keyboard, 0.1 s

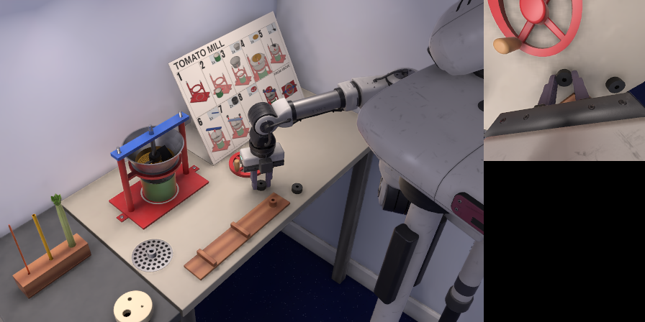R 53 967 1009, 0 100 0, 97 0 26, 28. Base. Camera 1802, 0 66 75, 100 0 0

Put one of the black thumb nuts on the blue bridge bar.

> r3 x28
